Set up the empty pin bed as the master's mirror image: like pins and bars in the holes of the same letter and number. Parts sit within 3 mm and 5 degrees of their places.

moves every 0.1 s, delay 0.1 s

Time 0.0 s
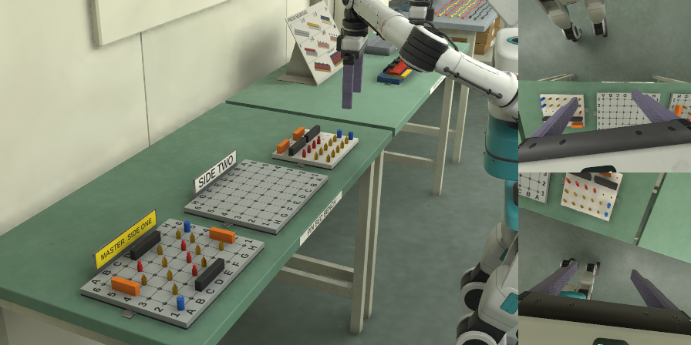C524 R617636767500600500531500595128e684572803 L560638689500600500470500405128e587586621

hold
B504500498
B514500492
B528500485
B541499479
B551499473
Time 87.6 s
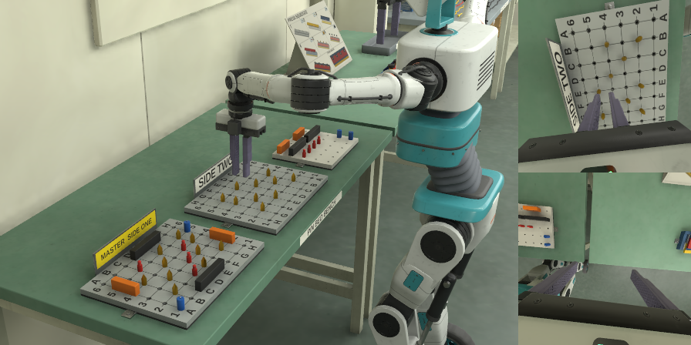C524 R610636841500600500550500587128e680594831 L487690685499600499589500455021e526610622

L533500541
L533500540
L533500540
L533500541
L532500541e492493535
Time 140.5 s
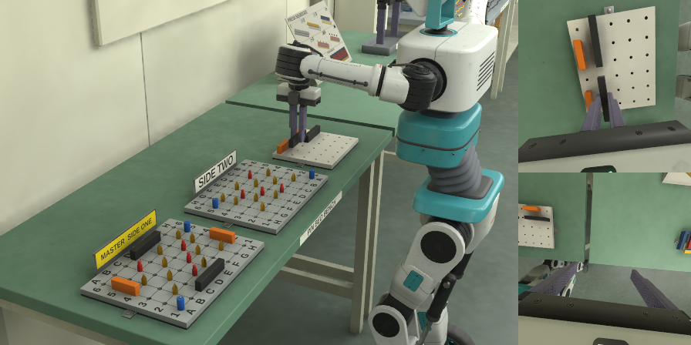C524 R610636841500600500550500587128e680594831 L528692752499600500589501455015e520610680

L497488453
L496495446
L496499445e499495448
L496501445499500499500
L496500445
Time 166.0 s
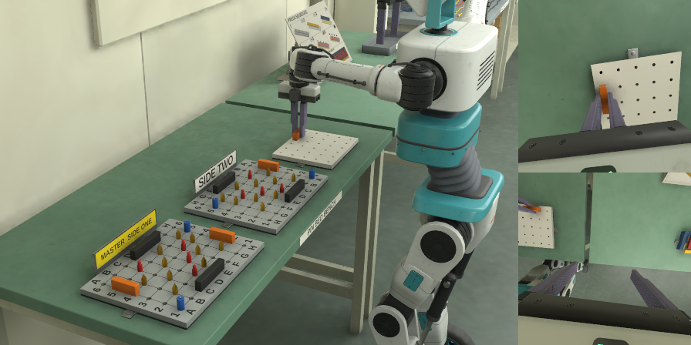C524 R610636841500600500550500587128e680594831 L531701781500600500589500455015e534620707

L499480499
L498474494
L496473486500499500500
L491479470500492500500
L487488455500485500500e476482456
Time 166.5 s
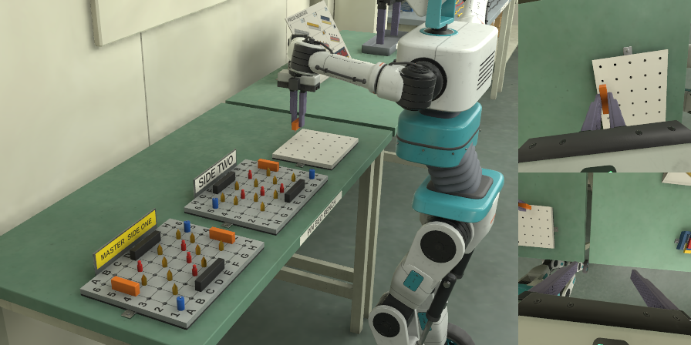C524 R610636841500600500550500587128e680594831 L529690777500600500590500457015e531614704

L485495447500482499500
L484499446499481499500
L484500446499481499500
L484501446499481500500
L484501446499481500500
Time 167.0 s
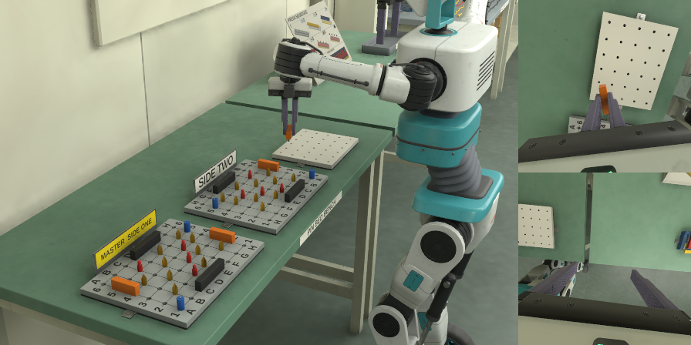C524 R610636841500600500550500587128e680594831 L521688748500600501599500490015e519607677

L484500447499481499500
L484500447499481499500e501495450
L485501447499481500500
L485500447499482500500
L484500447499482500500
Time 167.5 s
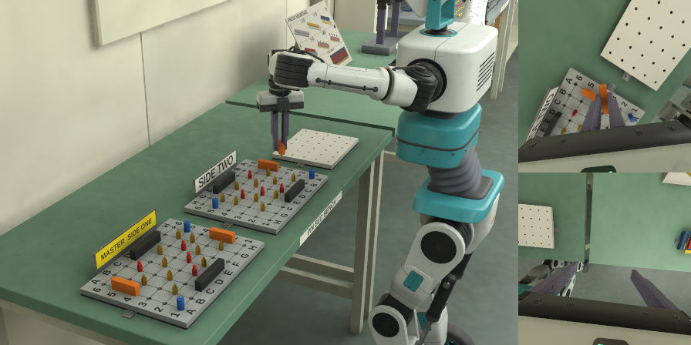C524 R610636841500600500550500587128e680595831 L512688716500600501596500529015e519606642

L484500447499481500500
L484500447499481500500
L484500447499482500500
L485500447499482500500e521505460
L485500447499481500500
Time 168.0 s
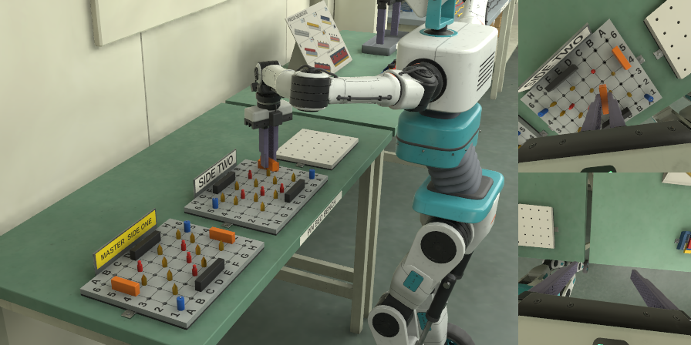C524 R610636841500600500550500587128e680595831 L504688690500600500582500558015e526609622

L484500447500481500500
L484500447500481500500
L484500448499482500500
L485500452499482500500
L487501458499483500500
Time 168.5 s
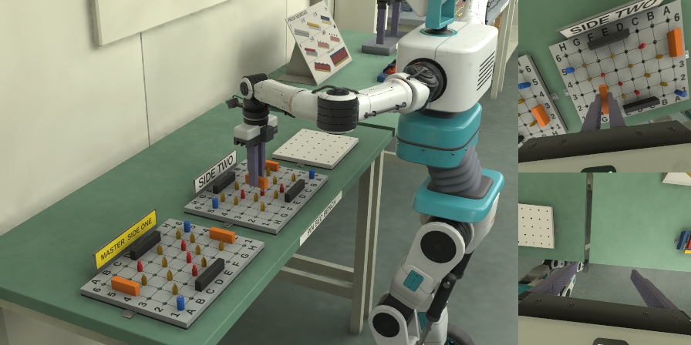C524 R610636841500600500550500587128e680594831 L495688661500600501557499582015e540615603

L490504466499489500500
L493507476
L496511486
L498515494
L499517497
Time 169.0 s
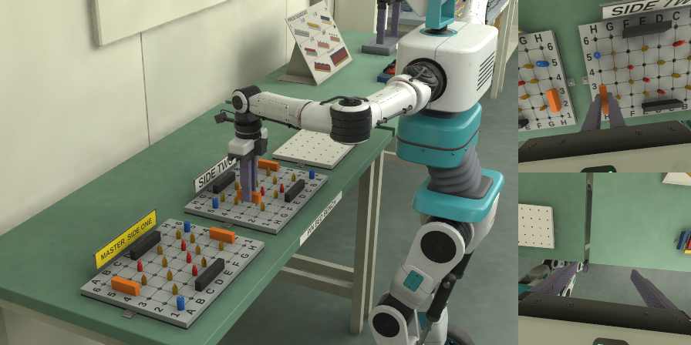C524 R610636841500600500550500587128e680594831 L491692648500600500545500589015e546619597

L500516499
L500510500
hold
L500500501
hold
hold
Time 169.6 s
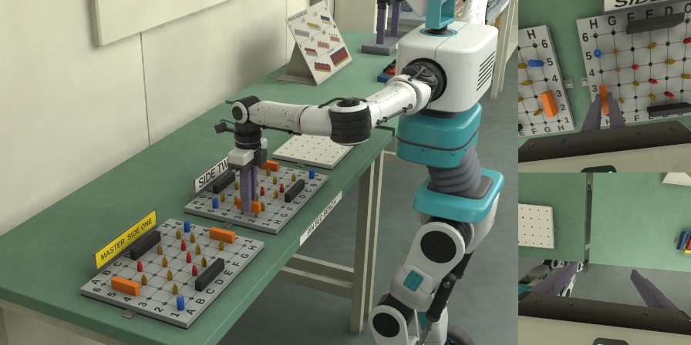C524 R610636841500600500550500587128e680594831 L491697647500600500545500589015e546619597

hold
L500503500
L499506499
L500505499
L501503499
L501502500
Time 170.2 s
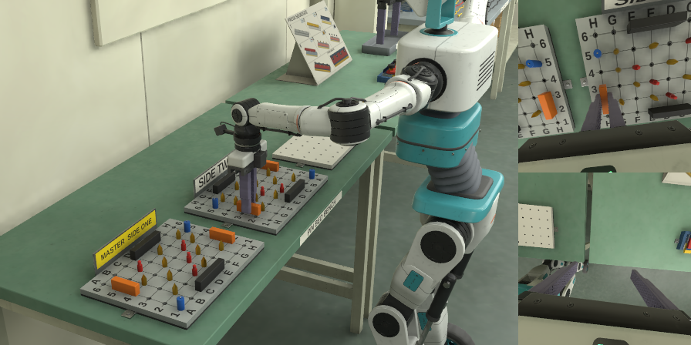C524 R610636841500600500550500587128e680594831 L491699647500600500545500589015e546620597

L501502501
L500505501
L500507500
hold
hold
